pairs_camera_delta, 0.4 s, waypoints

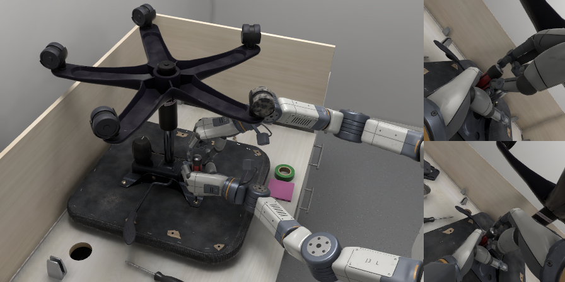R -36 45 1224, -39 74 55, -92 -26 -31, 9, tips 13 31 123, 18 63 126, 7 45 69, -10 42 62, -21 41 56. L -64 47 1295, -43 -58 69, 90 -25 35, 33, tips 15 12 123, 19 -36 71, 5 -36 71, -9 -32 70, -19 -32 66. Camera 1033, 3 -77 -63

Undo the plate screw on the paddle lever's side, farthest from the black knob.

R: position x=+0 y=+1 z=+0 rotation rx=+0.0 ry=-0.1 rz=+0.0 grip=-9 thumb thumb_x=-6 thumb_y=+14 thumb_z=-2 index index_x=+6 index_y=-13 index_z=-3 middle middle_x=+0 middle_y=+0 middle_z=-1 ring ring_x=+0 ring_y=+0 ring_z=+0 little little_x=+1 little_y=+0 little_z=-1 | L: position x=+0 y=+0 z=+0 thumb thumb_x=+0 thumb_y=+0 thumb_z=+0 index index_x=+0 index_y=+0 index_z=+0 middle middle_x=+0 middle_y=+0 middle_z=+0 ring ring_x=+0 ring_y=+0 ring_z=-1 little little_x=+1 little_y=+0 little_z=+0
